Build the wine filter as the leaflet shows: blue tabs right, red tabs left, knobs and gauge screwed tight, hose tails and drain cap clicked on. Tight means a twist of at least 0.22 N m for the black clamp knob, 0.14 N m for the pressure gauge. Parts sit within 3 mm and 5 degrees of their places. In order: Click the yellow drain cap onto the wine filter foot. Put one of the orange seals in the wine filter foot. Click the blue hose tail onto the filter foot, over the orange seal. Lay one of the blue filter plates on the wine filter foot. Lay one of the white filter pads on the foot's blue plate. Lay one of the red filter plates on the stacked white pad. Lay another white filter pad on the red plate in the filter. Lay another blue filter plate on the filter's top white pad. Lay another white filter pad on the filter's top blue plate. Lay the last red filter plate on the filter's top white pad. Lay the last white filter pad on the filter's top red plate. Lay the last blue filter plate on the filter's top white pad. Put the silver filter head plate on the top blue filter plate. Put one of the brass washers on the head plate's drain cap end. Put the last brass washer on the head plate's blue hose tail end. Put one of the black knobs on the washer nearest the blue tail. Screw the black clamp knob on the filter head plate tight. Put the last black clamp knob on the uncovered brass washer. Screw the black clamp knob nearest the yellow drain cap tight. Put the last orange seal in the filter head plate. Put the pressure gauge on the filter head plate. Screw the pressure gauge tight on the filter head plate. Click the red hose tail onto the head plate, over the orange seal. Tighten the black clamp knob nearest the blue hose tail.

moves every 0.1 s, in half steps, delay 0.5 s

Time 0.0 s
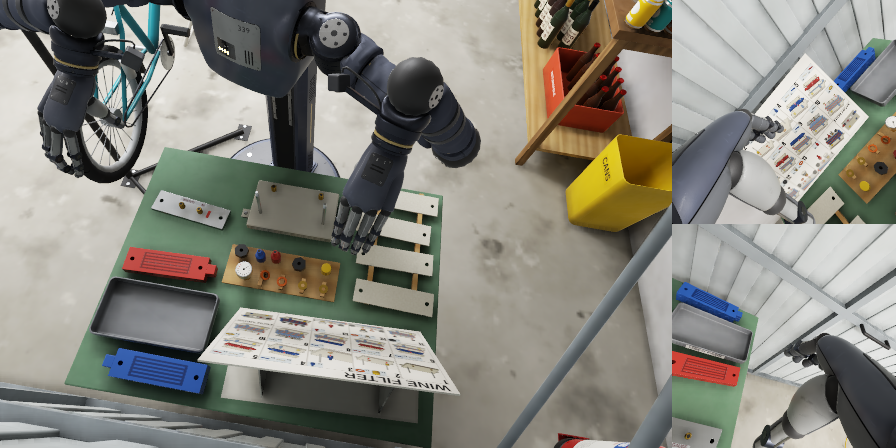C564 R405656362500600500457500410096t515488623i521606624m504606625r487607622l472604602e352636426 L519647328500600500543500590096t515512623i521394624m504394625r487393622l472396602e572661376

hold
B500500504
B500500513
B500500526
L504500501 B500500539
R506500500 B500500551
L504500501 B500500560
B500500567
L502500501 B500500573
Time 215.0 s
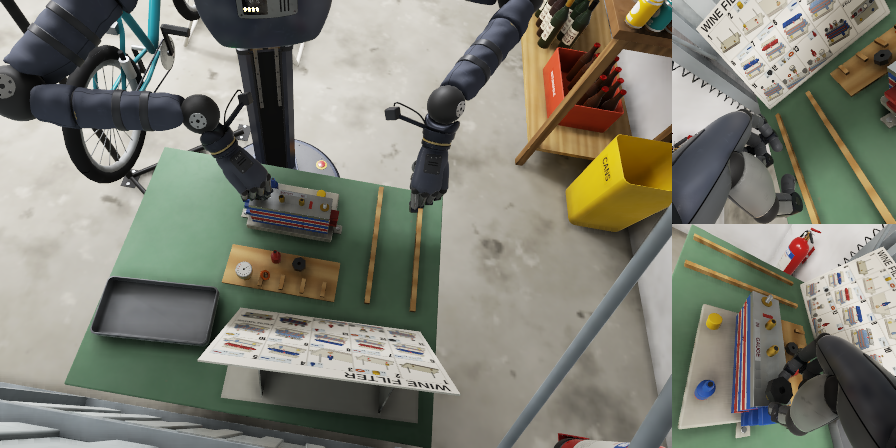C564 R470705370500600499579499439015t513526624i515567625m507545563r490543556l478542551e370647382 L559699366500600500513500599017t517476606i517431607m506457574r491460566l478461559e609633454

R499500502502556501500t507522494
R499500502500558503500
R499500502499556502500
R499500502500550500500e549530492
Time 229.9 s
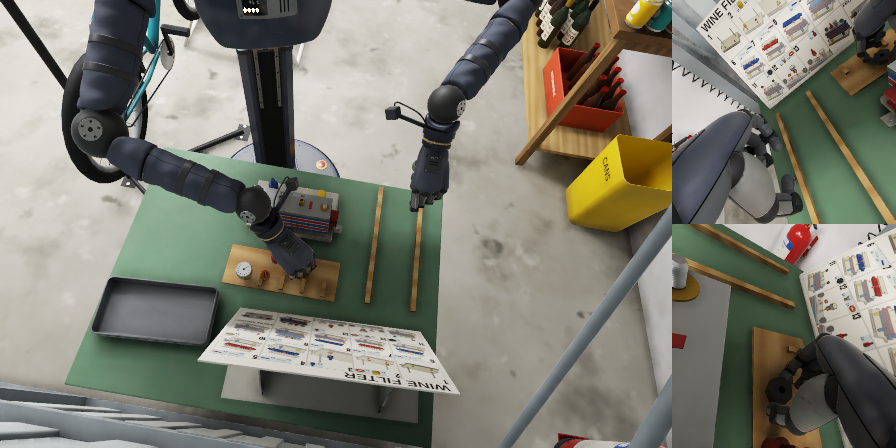C564 R496731336501600500580499441017t515523624i515568626m506543574r490541566l479539560e402662373 L559699367500600500513500599017t517476606i517431607m506457574r491460566l478461559e609633455

R499496502t500508499m500500497
R500482503500498500500m500500497r499500497l500500498
R502464504500496500500m500500497r499500497l500500498
R505438510500490500500
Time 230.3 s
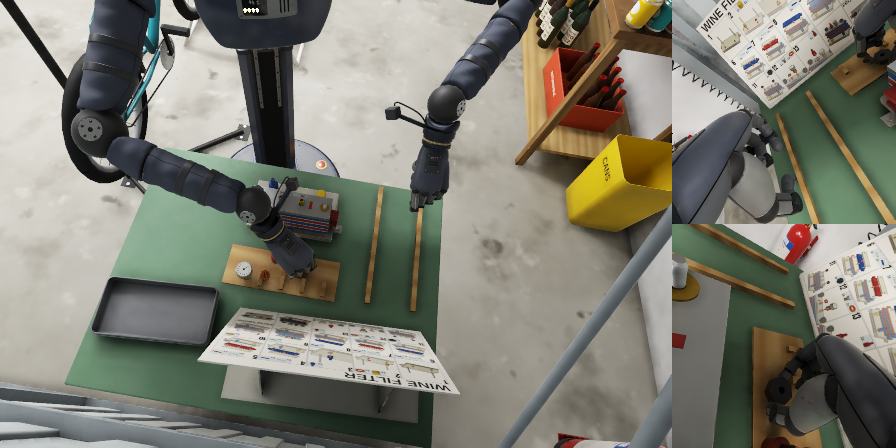C564 R496731336501600500580499441016t515524624i515566625m506544571r491540563l480539557e402662373 L559699367500600500513500599017t517476606i517431607m506457574r491460566l478461559e609633455

R509420518500484500500m500500497r500501498l500501498
R515418529502474501500
R517428538502468501500e498452480
R520440541500464500500m500501498r500501499l500501499
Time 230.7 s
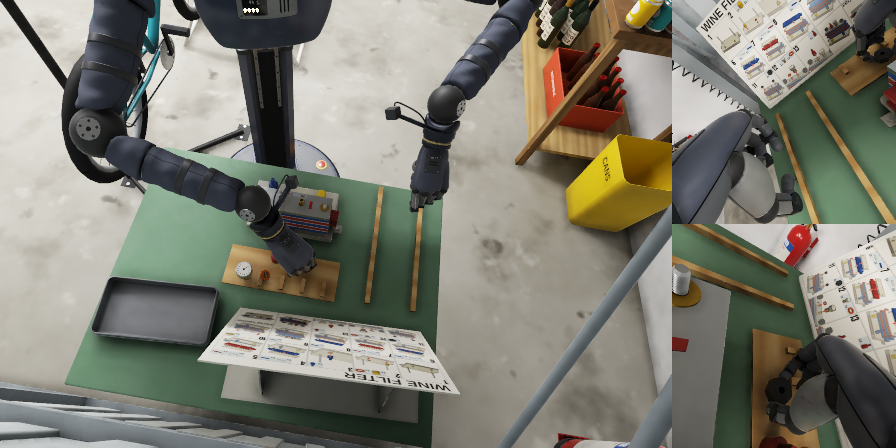C564 R496727336501600500581499442016t515525624i515567625m506544567r490540559l479539554e401660373 L559699367500600500513500599017t517476606i517431607m506457574r491460566l478461559e609633455

R520452541500462500500
R522460542502462501500
R521464544502464501500r500501499
R521466544500464500500
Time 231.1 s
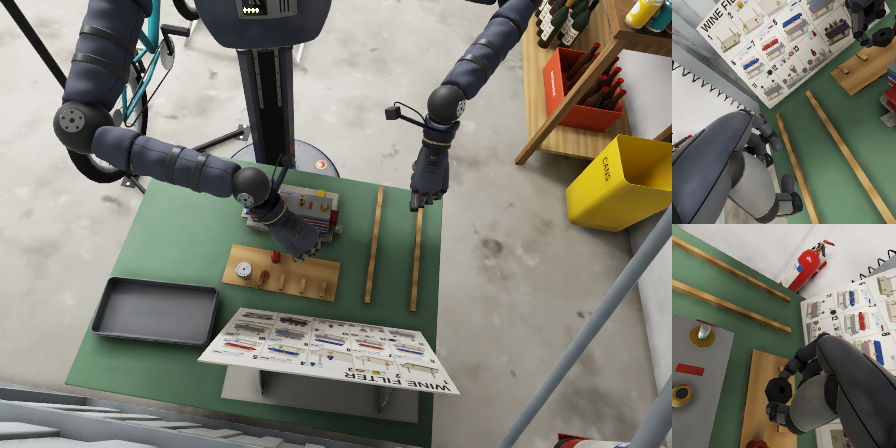C564 R499711342500600500590500457016t515525624i515567625m506544564r490541557l479540552e399651369 L559699367500600500513500599017t517476606i517431607m506457574r491460566l478461559e609633455

R522468542501462498500
R522472542501462498500
R520480541500464500500
R517496536500470500500
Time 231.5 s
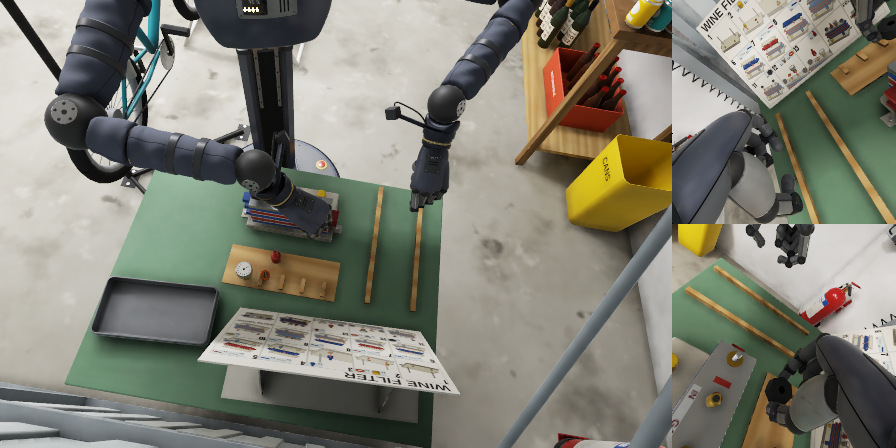C564 R503701351500600500599500483016t515525624i515567625m506545562r490542557l478541551e401645366 L559699367500600500513500599017t517476606i517431607m506457574r491460566l478461559e609633455

R512512523502480501500
R507520514502488501500
R502518507
R499512502
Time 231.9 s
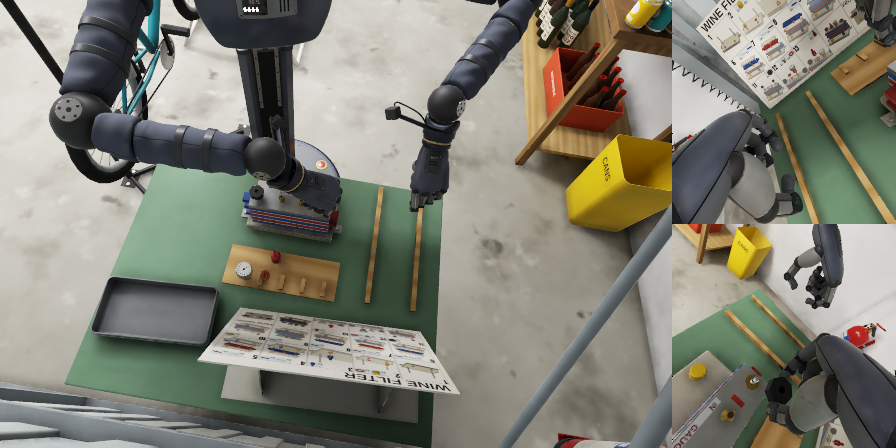C564 R508696360500600499599500511016t515525624i515567625m506545562r490542556l478541551e405643365 L559699367500600500513500599017t517476606i517431607m506457574r491460566l478461559e609633455

hold
R500500500
hold
Rt500510498i501490498
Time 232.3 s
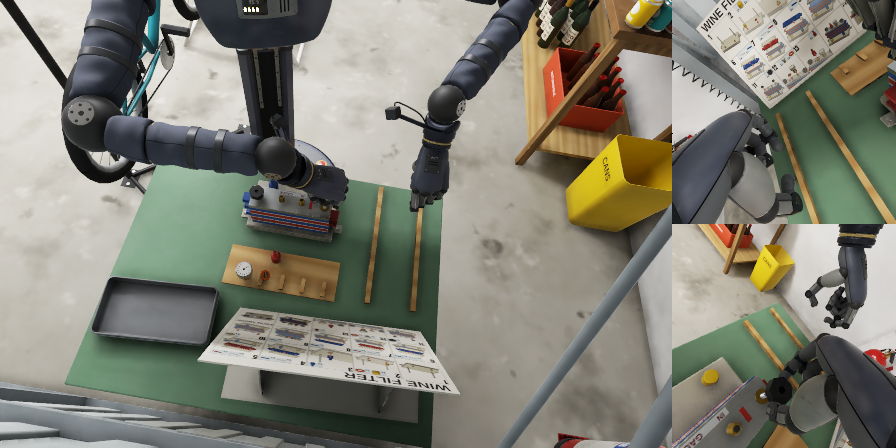C564 R510699364500600500598500521016t515525624i515567625m506545562r490542556l478541551e408645365 L559699367500600500513500599017t517476606i517431607m506457574r491460566l478461559e609633455

R500500500t501516496i502485496m500500501
R500504500i502484495
R502508501t502518495i503482495
R502510501t501518495m500501500e504496498
R500510500e504496498
R500510500e503502500
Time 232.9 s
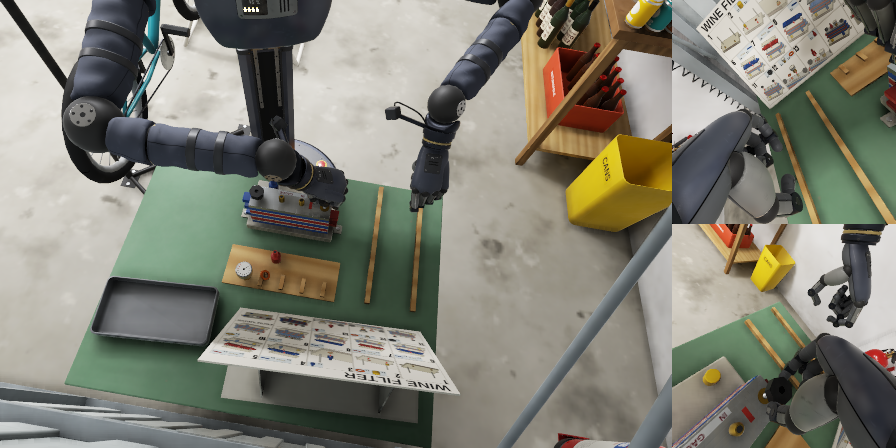C564 R510699364500600500598500521016t515525624i515566625m506545562r490542556l478541551e408646365 L559699367500600500513500599017t517476606i517431607m506457574r491460566l478461559e609633455

R500512500e503510503
R500510500e504506501
R500508500
R500508500
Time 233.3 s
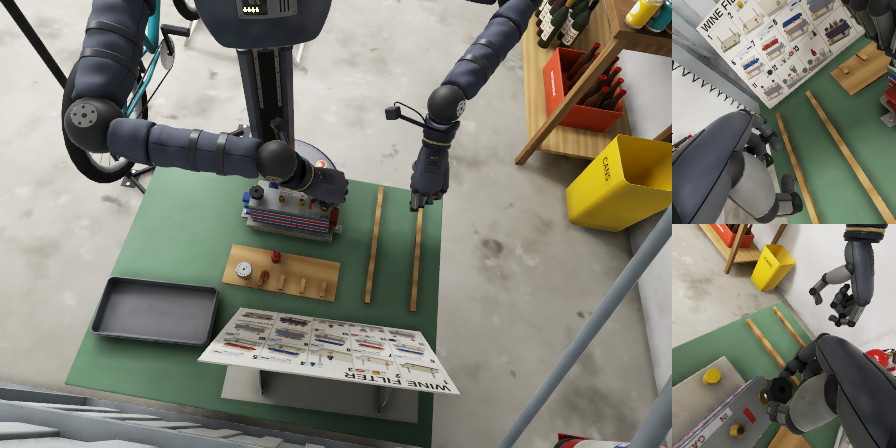C564 R510701364500600500598500521015t515525624i515566625m506545563r490542556l478541551e409646365 L559699367500600500513500599017t517476606i517431607m506457574r491460566l478461559e609633455

hold
hold
hold
R500502500499510502500
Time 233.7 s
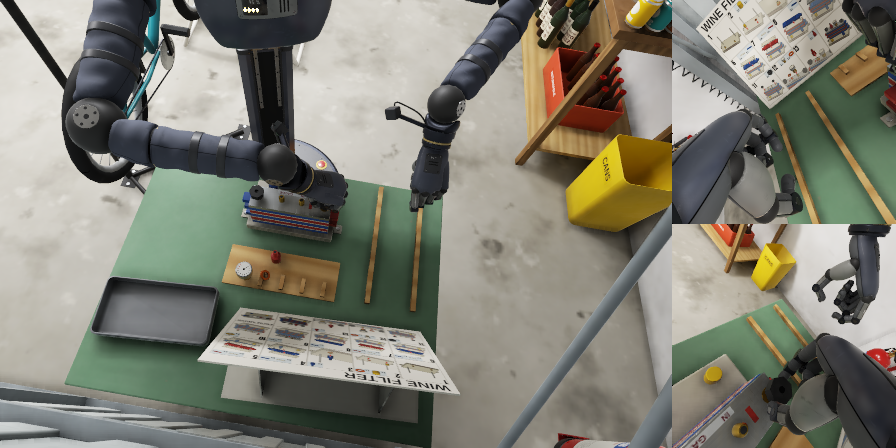C564 R510703364500600500598500521015t515525624i515566626m506545563r490542556l478541551e409647365 L559699367500600500513500599017t517476606i517431607m506457574r491460566l478461559e609633455

R500502500499526502500
R500504500502546501500
R500504500502564501500
R500502500500576500500t503518495i502484495
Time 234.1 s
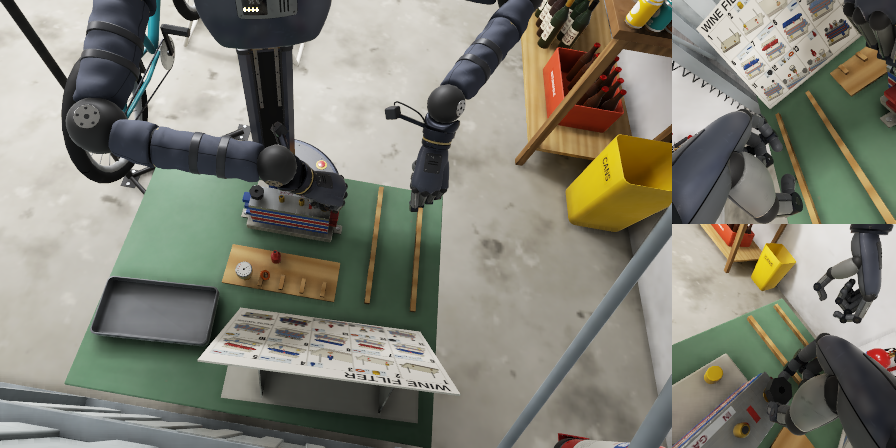C564 R510704364500600500598500521016t515525624i515566625m506545563r490542556l478541551e409647366 L559699367500600500513500599017t517476606i517431607m506457574r491460566l478461559e609633455

R500502497500580500500
R500502497500578500500
R501502498500574500500
R501502498499558502500
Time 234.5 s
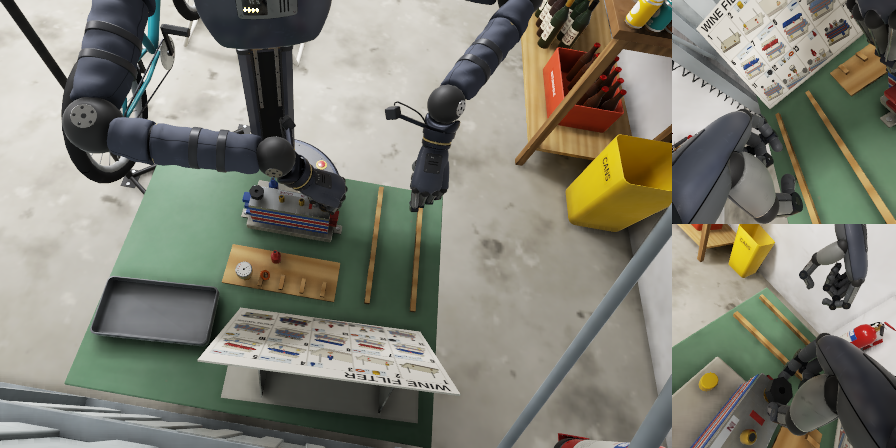C564 R510704364499600500600501490016t513525624i516566625m506545563r490542556l478541551e407647366 L559699367500600500513500599017t517476606i517431607m506457574r491460566l478461559e609633455

R500502500499538502500t503514497i502488497
R500500500500518500500t501505499i500496499
R500500500500506500500t500499500i500501500
R499498502t500498500i500502500
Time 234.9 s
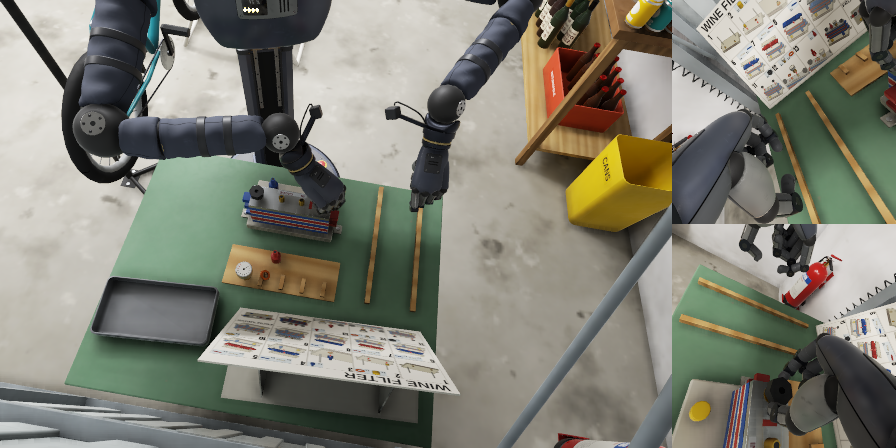C564 R510704363500600501579501439016t514525624i515565625m506545563r490542556l478541551e410655368 L559699367500600500513500599017t517476606i517431607m506457574r491460566l478461559e609633455

R496498505t500497500i500503500
R494498508t501496500i500504500
R492498509497500500500t501490500i500513500m500499505r500500503l500500503
R492498506t501493500i500513499m500498507r500499504l500499503
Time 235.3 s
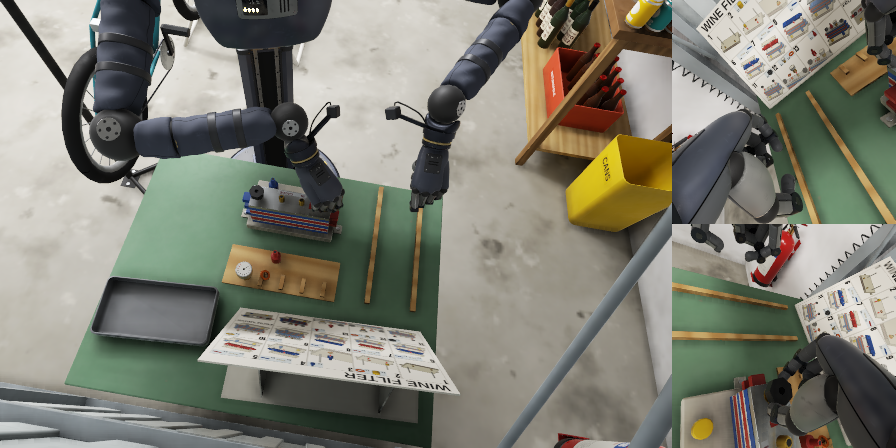C564 R510704363500600501568501426018t513523624i515566625m506545563r490542556l478541551e413657369 L559699367500600500513500599017t517476606i517431607m506457574r491460566l478461559e609633455

Rm500498508r500500505l501498506
Ri500501500m500500506r500499505
Rm500500504r499500503l500500503
R496500499r500500502l500500502
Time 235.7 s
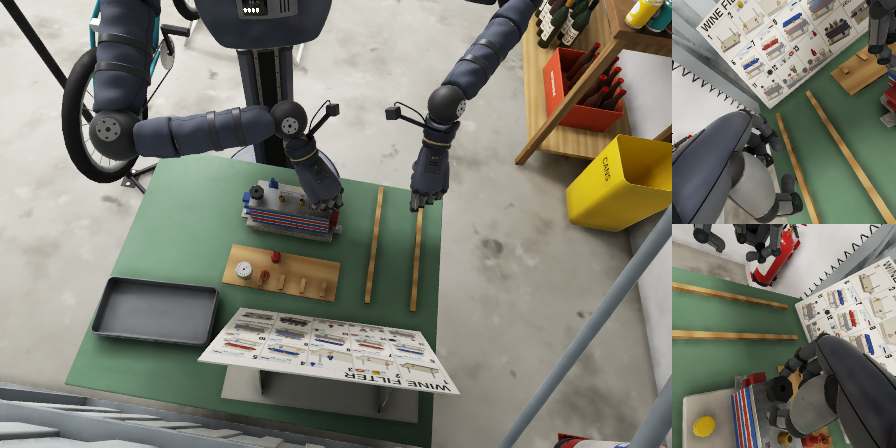C564 R509703364500600501567501426024t514520624i515572626m506545563r490542556l478541551e412657369 L559699367500600500513500599017t517476606i517431607m506457574r491460566l478461559e609633455

R472500502i500499500r500500502l500500502
R447500507
R447500526r500499501e454500508
R467502545501500498500i500496500r500499501e478504507
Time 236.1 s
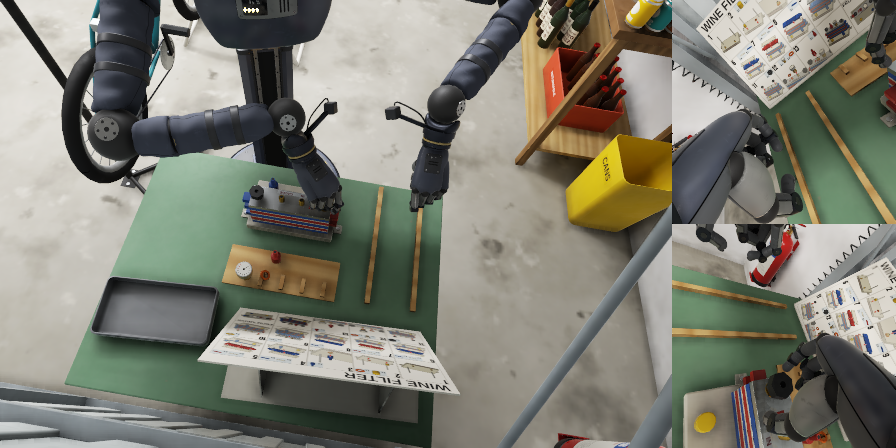C564 R509703365500600500567500426034t514514624i515581625m506544573r490541563l479539557e412657369 L559699367500600500513500599017t517476606i517431607m506457574r491460566l478461559e609633455

R503502555i501493500
R535500548i502492500
R556500521
R557502483
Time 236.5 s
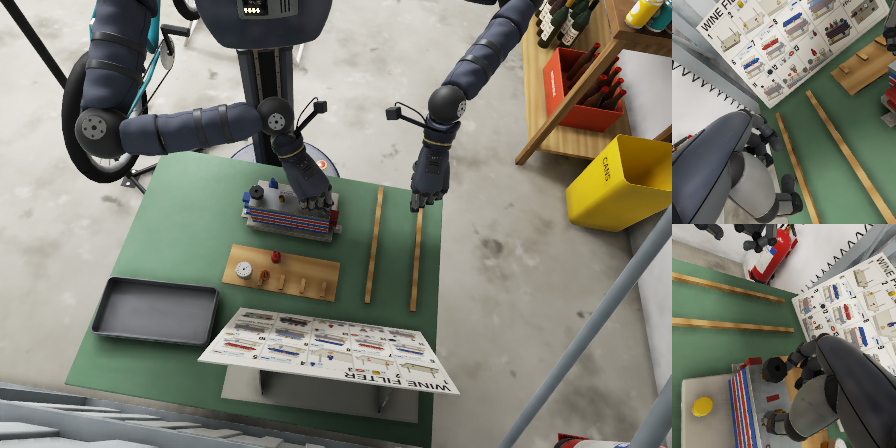C564 R500703367500600499567500426036t514514624i514586625m506543574r490541565l479539559e404657371 L559700366500600500513500599017t517476606i517431607m506457574r491460566l478461559e609633455

R530502455i500504500
R498500443i500507501
R464500456i499508501e464484496
R443502478i498504500e446486501
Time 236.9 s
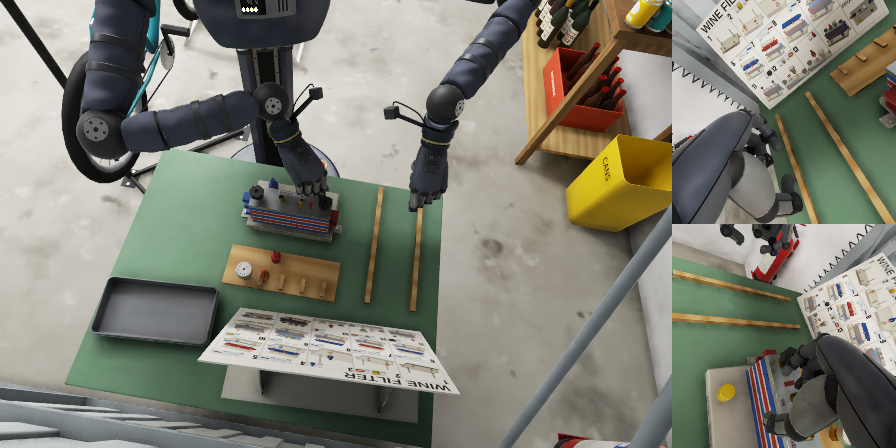C564 R504703375501600500567499426031t515513624i515575625m506543574r490540566l479539559e409660371 L559699367501600500513500599017t517476606i517431607m506457574r491460566l478461559e609633455

R447502516500502500500
R467500545i499495500
R503500555i500492500
R534500550i502491500
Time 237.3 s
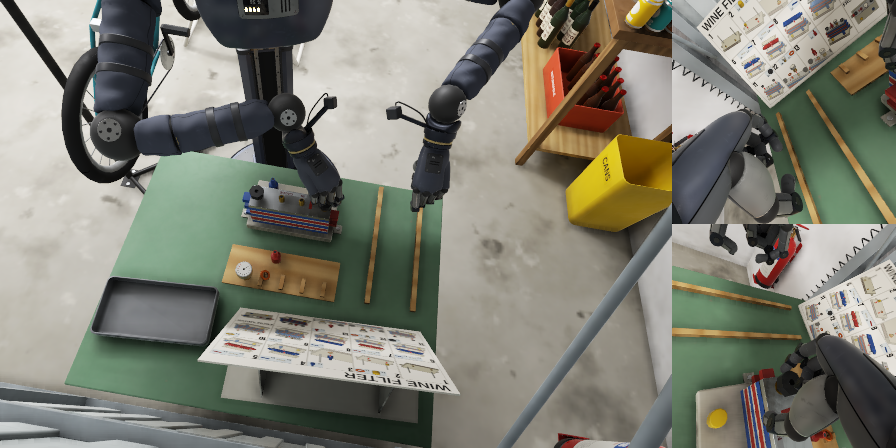C564 R507703366500600500568500426035t515514624i517584626m506543574r490540566l479539559e409658370 L560700367500600500513500599017t517476606i517431607m506457574r491460566l478461559e609633455

R557500525i502495500
R559502487i501502501
R535502456i501506501e522486490 L504502498
R498502443i500507501 L498500496
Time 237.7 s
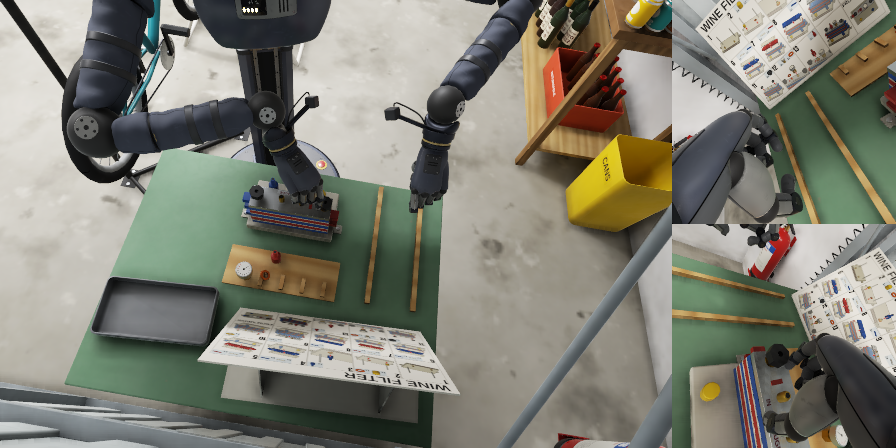C564 R499704371500600499566499425034t515513624i513582625m506543574r490540566l479539559e403659372 L559699366501600500514500599017t517476606i517431607m506457574r491460566l478461559e609633454

R464500456i499506500
R442500479i498504500
R449500517i498498499
R468500544i499495500
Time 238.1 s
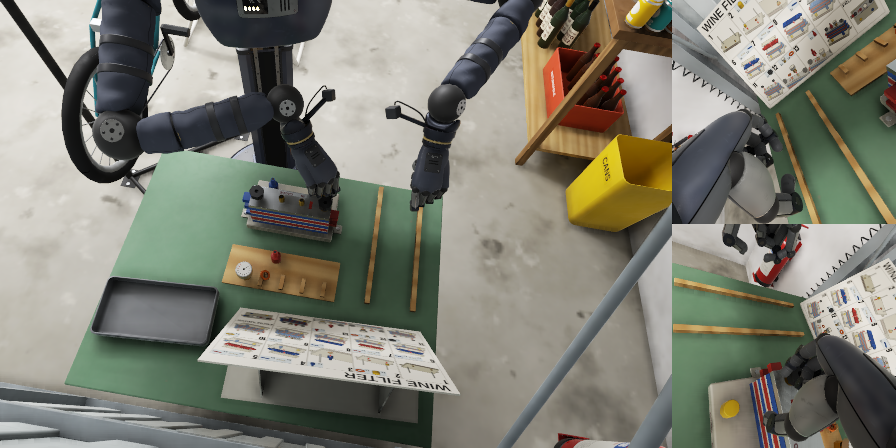C564 R509704371500600500567500426031t515514624i516575625m506543574r490540566l479539559e413659371 L560700367500600500513500599017t517476606i517431607m506457574r491460566l478461559e609633455

R504500554i501493500
R535500548i503492500e544510498
R558502528i503496500
R559502487 L506502502
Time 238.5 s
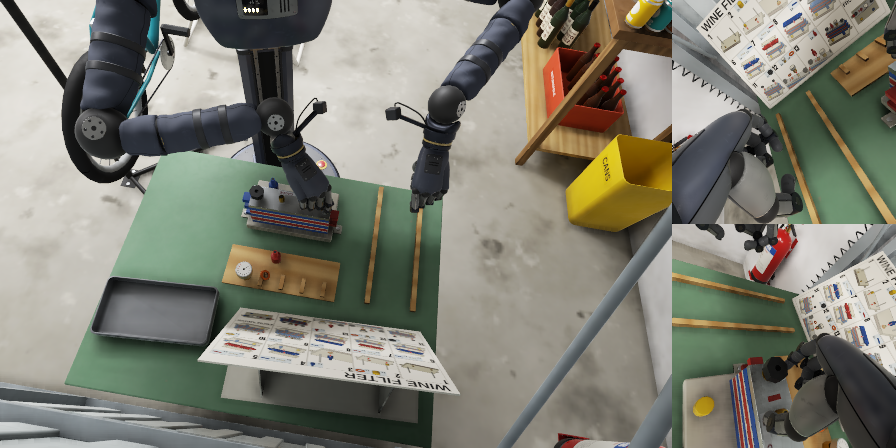C564 R500704367500600500567499426036t515514624i514586625m506543574r490540566l479539559e404658371 L559699366500600500513500599017t517476606i517431607m506457574r491460566l478461559e609633455

R532502456i500504500
R502500442i500506500
R492500457
R495500475i498503500 L496498499
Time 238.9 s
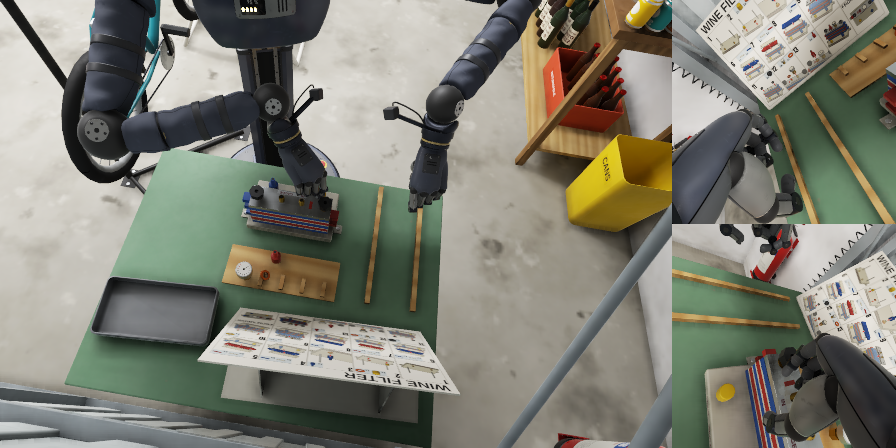C564 R504704375501600500567499425031t515513624i515575625m506543574r490540566l479539559e409660371 L559699367501600500513500599017t517476606i517431607m506457574r491460566l478461559e609633454

R504498493
Ri499500500
hold
hold
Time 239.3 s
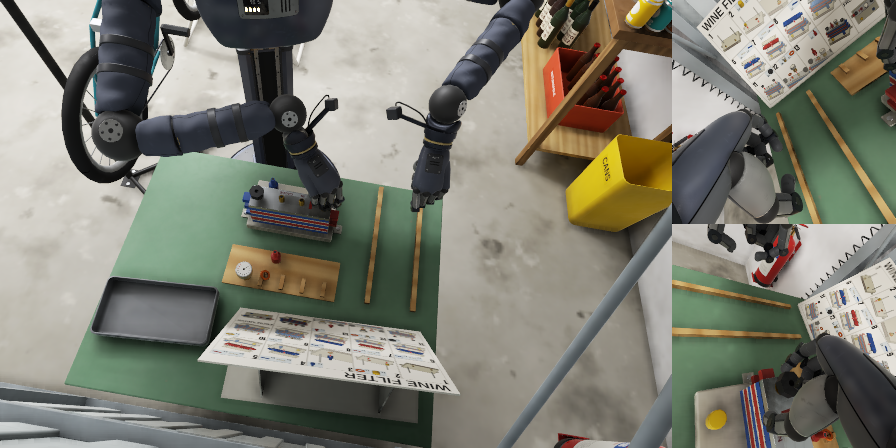C564 R508704366500600500567500426033t515514624i516580625m506543574r490540566l479539559e411659370 L559699367500600500513500599017t517476606i517431607m506457574r491460566l478461559e609633455

hold
hold
hold
R499502502
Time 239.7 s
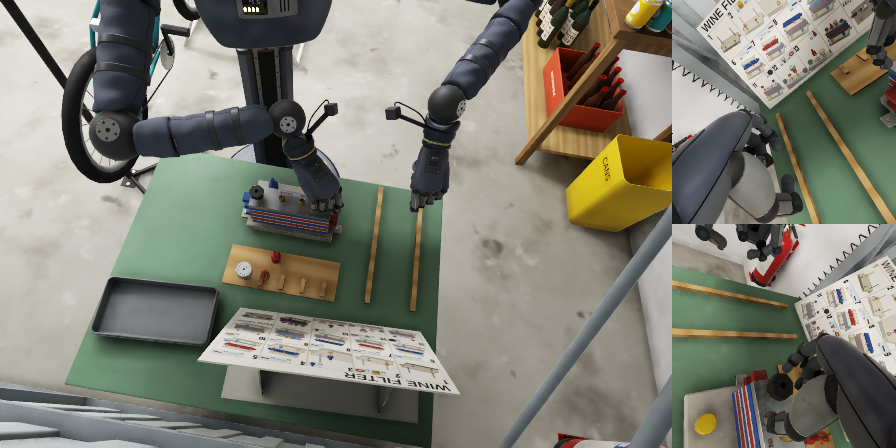C564 R509704365500600500567500426034t515514624i515581625m506543574r490540566l479539559e412658370 L560699367500600500513500599017t517476606i517431607m506457574r491460566l478461559e609633455

hold
hold
hold
R472498502
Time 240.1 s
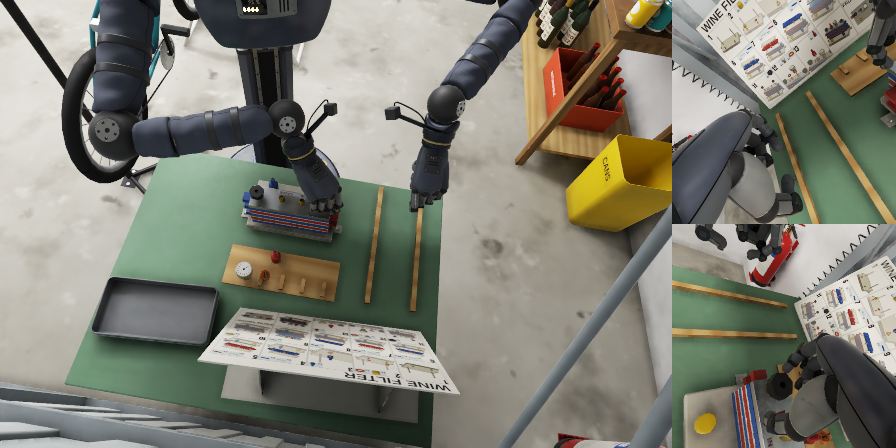C564 R509704365500600500567500426033t515514624i515581625m506543574r490540566l479539559e411658370 L559699366500600500513500599017t517476606i517431607m506457574r491460566l478461559e609633455

R445498506e448492503
R447498526e454496505
R465500547i500495500e476506506
R501500554i501493501
